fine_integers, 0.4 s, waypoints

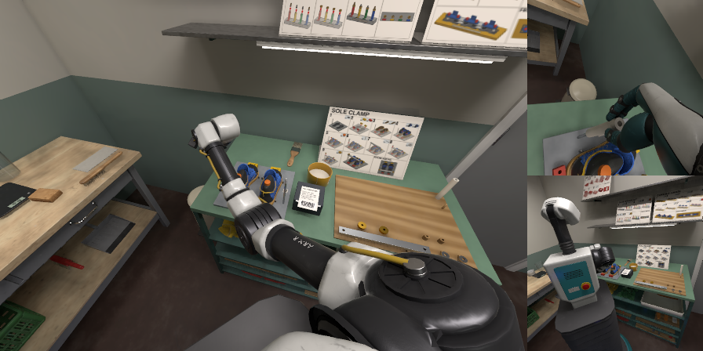R 668 -180 203, 1 0 -100, 100 8 0, 11, tips 14 33 124, 23 57 125, 7 61 124, -10 43 56, -22 42 51. Base. Head -30 45. Camera 64 -43 710, 61 -35 -71, -50 -87 0
66753,-18039,20343,21289,23023,18,1107,1421,3308,12423,2297,5728,12499,689,6103,12439,-1005,4261,5564,-2172,4199,5055,0,0,0,-5242,7845

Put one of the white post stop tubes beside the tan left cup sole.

66671,-18018,19750,21294,23021,7,12,1527,4448,12106,2186,5187,12315,651,5427,12152,-1022,4285,5534,-2129,4199,5053,10,18,3,-5223,7844
